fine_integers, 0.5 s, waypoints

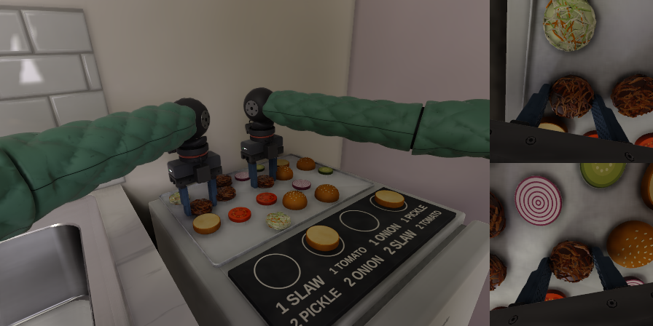R 890 -116 19, 0 -1 -100, 18 -98 1, 56. L 845 80 19, 0 0 -100, 18 -98 0, 56. Base. Camera 304 190 337, 85 -37 -37, -41 -91 -5
89021,-11604,1896,31234,2790,-22,5580,84487,7968,1894,31285,2785,-78,5641,0,0,0

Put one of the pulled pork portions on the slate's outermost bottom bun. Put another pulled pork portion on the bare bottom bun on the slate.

86684,-13463,8427,31120,4228,-33,5453,80942,5578,6147,31291,2785,38,5584,-3,-7,-5
